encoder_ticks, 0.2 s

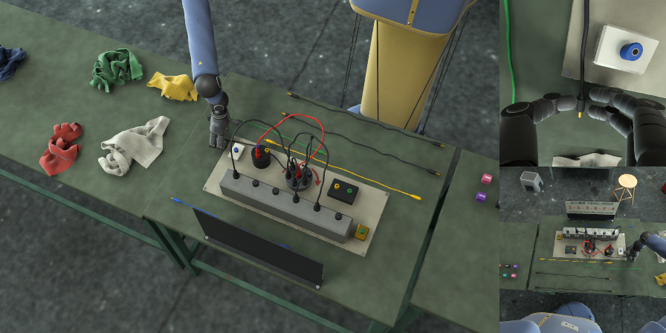R joints 71 57 -101 96 -63 -18 112, 700 -459 876, 7 -6 -100, 97 25 5, 18, tips 0 -21 159, 15 19 160, -15 20 160. Torso joints 931. Base. Camera 1469 321 2623, -36 -31 -88, -51 86 -9
2861,2700,899,3140,1328,1844,3326,18,0,-21,159,15,19,160,-15,20,160,931,0,0,2048

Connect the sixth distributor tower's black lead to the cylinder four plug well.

2858,2701,899,3135,1335,1844,3317,18,0,-21,159,15,20,160,-15,20,161,931,0,0,2048
